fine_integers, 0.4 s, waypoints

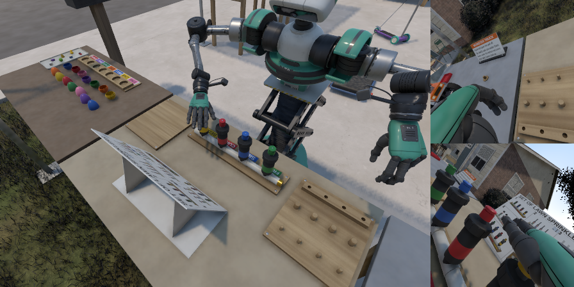R 552 -112 98, 36 32 -88, 65 59 48, 30, tips 56 104 74, 27 143 97, 5 153 102, -18 145 98, -40 123 85. L 459 455 218, 0 0 -100, -81 -58 0, 51, tips 15 -14 124, 24 -79 125, 7 -79 126, -10 -40 66, -21 -39 59. Base. Camera 991 374 699, -48 -47 -73, -67 74 -3
55211,-11219,9830,11600,26112,6715,2971,5567,10353,7447,2692,14325,9663,468,15324,10198,-1780,14510,9758,-3994,12261,8520,45878,45465,21847,27920,-14328,3,5057,1533,-1372,12438,2391,-7923,12544,685,-7934,12571,-1002,-3999,6611,-2148,-3909,5935,0,0,0

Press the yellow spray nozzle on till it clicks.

54391,-14923,13494,11583,26093,6723,2931,5567,10351,7449,2715,14362,9718,472,15323,10198,-1763,14495,9783,-3993,12262,8521,45856,45478,21832,27915,-14327,4,5084,1541,-1330,12463,2388,-7978,12552,682,-7953,12576,-1004,-4001,6627,-2121,-3911,5936,18,9,-5
